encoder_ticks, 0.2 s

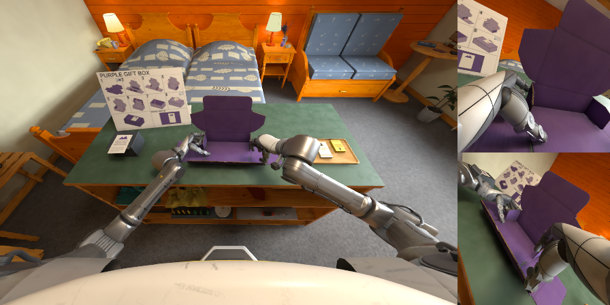R joints 20 44 -43 134 22 -67 38, 533 -123 95, 14 15 -98, 84 51 20, 23, tips 15 23 123, 17 78 123, 7 47 80, -10 43 72. L joints 10 26 -28 103 32 -23 55, 651 108 34, 25 -82 -51, -96 -15 -24, 65, tips 10 3 135, 15 -110 135, 7 -48 72, -11 -45 64. Torso joints 794. Base. Head 0 52. Camera 141 -3 629, 61 0 -80, 0 -100 0
2274,2545,1563,3578,2296,1284,2483,23,15,23,123,17,78,123,7,47,80,-10,43,72,2162,2346,1728,3225,2412,1784,2672,65,10,3,135,15,-110,135,7,-48,72,-11,-45,64,794,0,0,2048,2047,2640

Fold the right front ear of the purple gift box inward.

2267,2563,1537,3570,2296,1309,2434,23,16,23,123,17,79,123,7,47,80,-10,43,72,2161,2344,1717,3206,2410,1815,2648,65,9,3,135,16,-108,136,7,-47,74,-11,-44,65,793,0,0,2048,2046,2640
